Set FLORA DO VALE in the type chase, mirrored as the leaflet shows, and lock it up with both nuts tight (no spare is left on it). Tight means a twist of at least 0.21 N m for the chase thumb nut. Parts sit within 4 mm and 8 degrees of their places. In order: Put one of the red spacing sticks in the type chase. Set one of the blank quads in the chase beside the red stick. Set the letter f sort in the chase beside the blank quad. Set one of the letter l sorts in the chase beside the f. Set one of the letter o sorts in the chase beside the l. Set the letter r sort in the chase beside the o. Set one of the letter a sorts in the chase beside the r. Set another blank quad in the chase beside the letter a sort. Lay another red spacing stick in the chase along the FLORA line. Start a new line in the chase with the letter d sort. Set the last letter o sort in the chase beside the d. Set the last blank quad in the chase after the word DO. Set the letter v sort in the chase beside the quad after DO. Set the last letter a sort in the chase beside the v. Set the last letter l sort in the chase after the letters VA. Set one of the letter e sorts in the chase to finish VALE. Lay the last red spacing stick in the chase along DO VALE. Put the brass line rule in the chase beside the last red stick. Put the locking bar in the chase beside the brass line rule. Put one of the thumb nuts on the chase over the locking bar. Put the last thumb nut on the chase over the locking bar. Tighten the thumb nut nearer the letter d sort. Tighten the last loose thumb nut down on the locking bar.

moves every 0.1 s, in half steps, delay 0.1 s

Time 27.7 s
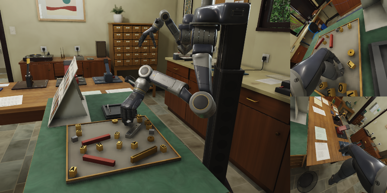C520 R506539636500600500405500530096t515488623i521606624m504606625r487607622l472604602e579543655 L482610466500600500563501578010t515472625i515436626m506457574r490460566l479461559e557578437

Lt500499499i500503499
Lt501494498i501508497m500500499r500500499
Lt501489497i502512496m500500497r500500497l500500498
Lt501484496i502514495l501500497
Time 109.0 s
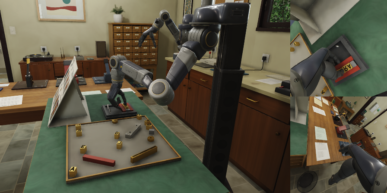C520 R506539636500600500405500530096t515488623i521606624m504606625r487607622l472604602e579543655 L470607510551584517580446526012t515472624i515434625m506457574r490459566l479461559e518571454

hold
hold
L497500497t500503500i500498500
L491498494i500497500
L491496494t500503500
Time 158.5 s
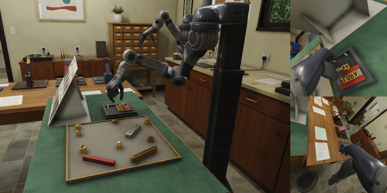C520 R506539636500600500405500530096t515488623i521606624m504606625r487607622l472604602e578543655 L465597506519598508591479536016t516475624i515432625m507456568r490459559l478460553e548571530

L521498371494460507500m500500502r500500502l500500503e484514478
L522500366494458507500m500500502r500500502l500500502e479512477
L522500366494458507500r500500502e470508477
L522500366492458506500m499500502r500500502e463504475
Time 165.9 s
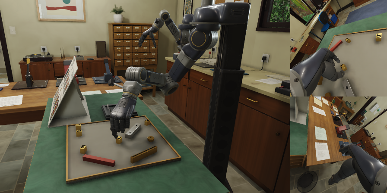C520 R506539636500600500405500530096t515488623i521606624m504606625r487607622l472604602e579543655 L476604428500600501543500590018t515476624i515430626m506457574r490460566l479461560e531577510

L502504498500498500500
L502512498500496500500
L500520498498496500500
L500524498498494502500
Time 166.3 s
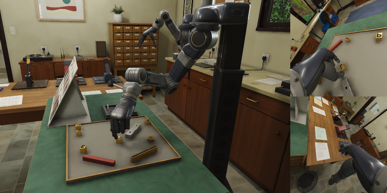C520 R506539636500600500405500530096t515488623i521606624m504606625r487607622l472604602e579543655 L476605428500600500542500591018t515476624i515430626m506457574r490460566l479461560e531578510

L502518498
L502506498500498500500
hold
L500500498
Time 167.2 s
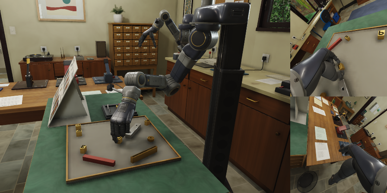C520 R506539636500600500405500530096t515488623i521606624m504606625r487607622l472604602e579543655 L476609428500600499539501592015t515474624i515432626m506457574r490460566l479461560e533579510

L502500498t500495500i500506500
Lt500496500i500506500
Lt500499500i500501500
Lt500496499i501507498r500500499
Lt501490497i502512496m500500497r500500497l500500498
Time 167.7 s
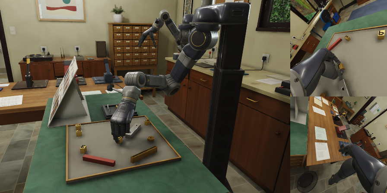C520 R506539636500600500405500530096t515488623i521606624m504606625r487607622l472604602e579543655 L476609428500600499539501592009t515470625i515436626m506457574r490460566l479461560e533579510

L502498498t501486495i502516494l501500497
L502490498i502515495m500500497r500500497
L502478498t501485495m500500497r500500497l501499497
L502460500m500500497
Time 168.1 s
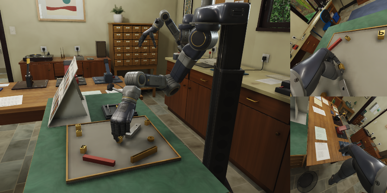C520 R506539636500600500405500530096t515488623i521606624m504606625r487607622l472604602e579543655 L476608428500600499539501592007t515470624i515438625m507456571r491460563l479461557e533578510

L499444506502502500500m500500497r499500497l500500498
L496452528502508498500m500500497r499500497l500500498e484482517
L491470557502516498500e510490527
L488486592505526497500m500500497r500499497l500499498e536500533
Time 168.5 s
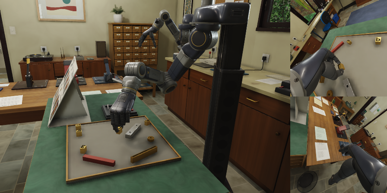C520 R506539636500600500405500530096t515488623i521606624m504606625r487607622l472604602e579543655 L475599429500600500540500592007t515470624i515438625m507456568r490460560l479460555e529575512

L484496615507534495500e549504536
L482500627509536496500t502485496m500500497l500499498
L481500631507536495500
L481500631508536494500m500499498r500499499l500499499
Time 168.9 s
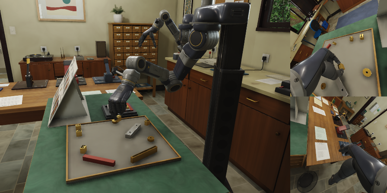C520 R506539636500600500405500530096t515488623i521606624m504606625r487607622l472604602e579543655 L472597455503600504561495579007t515470624i515438625m507456565r490459557l478459552e539576520

L481502631508536494500e533490528
L478500632508538494500e524486528
L478500632506538493500r499498499e519484527
L479506629506536493500e513484523
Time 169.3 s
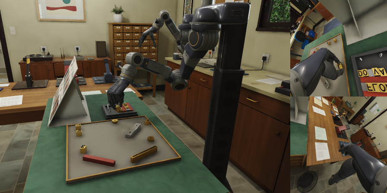C520 R506539636500600500405500530096t515488623i521606624m504606625r487607622l472604602e579543655 L467597485510599506580488558008t515470624i515438625m507455563r490458556l478458551e548575525

L481512623506534493500e510486521
L486516599503528495500e505490513
L490514572503520497500e504492509
L496508536502510498500
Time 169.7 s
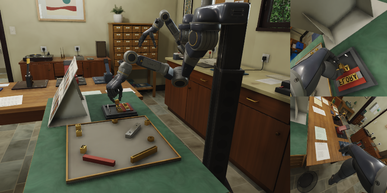C520 R506539636500600500405500530096t515488623i521606624m504606625r487607622l472604602e578543655 L463599511517598505592483536008t515470624i515438625m507455563r489457556l478458551e550572530

L500502510502504500500
L500498500
hold
hold
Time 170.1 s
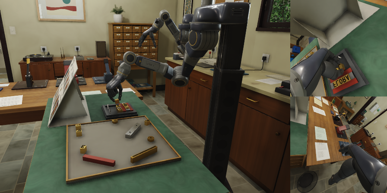C520 R506539636500600500405500530096t515488623i521606624m504606625r487607622l472604602e579543655 L462601516518598505593482531008t515470624i515438625m507455563r489457556l478458551e550571530

hold
L503510497498500500500
L503520497496500499500
L501518496496500499500
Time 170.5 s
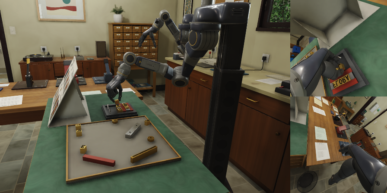C520 R506539636500600500405500530096t515488623i521606624m504606625r487607622l472604602e579543655 L462602516518598504593482532008t515470624i515438625m507455563r489457556l478458551e551571530

L501512496
L503506495498500500500
L503504495
L503510497
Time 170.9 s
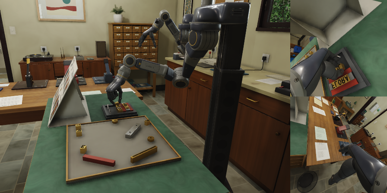C520 R506539636500600500405500530096t515488623i521606624m504606625r487607622l472604602e579543655 L462605516518598503593482532008t515470624i515438625m507455563r489457556l478458551e551573529

L503516497
L503512497
hold
L503500497
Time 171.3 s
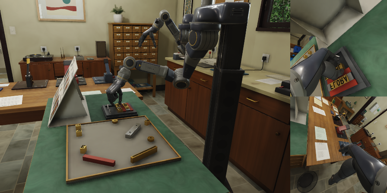C520 R506539636500600500405500530096t515488623i521606624m504606625r487607622l472604602e579543655 L462607515518598503593482532008t516470624i515438625m507455563r489457556l478458551e552574528

hold
Lt500489497i502511497
Lt500496499i501504499
L503500495t500501500i500499500
Lt500502500i499498500
L503498497t499503500i499497500
Lt500504500i500496500
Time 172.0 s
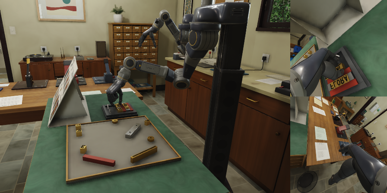C520 R506539636500600500405500530096t515488623i521606624m504606625r487607622l472604602e579543655 L462607515518598502593482532010t516471624i515436626m507455563r489457556l478458551e552574527

L500496500t499505500i500495500m500501505r500502504l501502502
L500488500t499504500m500501504r500501504l501503503
L502476498t499502500m499500507r500502507l501502505
L508458494t500499500m499500506r500500504
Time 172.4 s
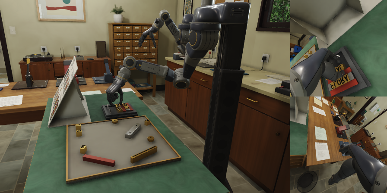C520 R506539636500600500405500530096t515488623i521606624m504606625r487607622l472604602e579543655 L462607515519598502593482532017t516476624i515432626m507456565r490458557l478459552e552573528

L516448485498496500500t500499500m500500503l500500502
L538462459491488502500m500500502r500500502l500500502e516502504
L560484434485482503500m500500502r500500502e540522485
L577496413483478502500e551536464
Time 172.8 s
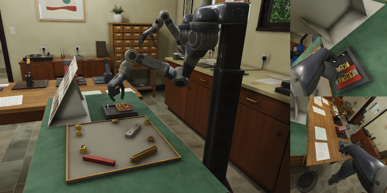C520 R506539636500600500405500530096t515488623i521606624m504606625r487607622l472604602e579543655 L465598513518598501592483534017t515476624i515430626m506456571r490459562l478461556e553572529

L588498401480474500500m500500502r500500502l501500502e557540449
L591500397478470499500m500500502e557540439
L588502399478470499500r500501501e557538431
L588508401479472495500r500501501e554534424
